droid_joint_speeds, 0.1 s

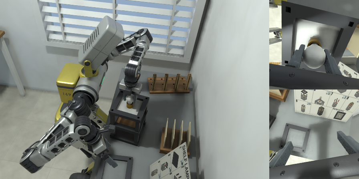R joints 110 117 -62 134 -74 100 -10, 248 -420 332, 50 0 -87, 43 -87 25, 110. L joints 122 6 -90 106 122 -85 -3, 276 -55 295, 0 -1 -100, 98 -20 0, 46. Torso joints 305. Base. Camera 381 -923 1245, -7 71 -70, 99 14 5

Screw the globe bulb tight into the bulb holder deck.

[0.00, 0.01, -0.01, 0.01, -0.01, -0.01, -0.01, 0.00, -0.32, 0.00, 0.27, 0.02, -0.23, -0.25, -1.84, 0.63, 0.004, 0.000, 0.000, 0.00]
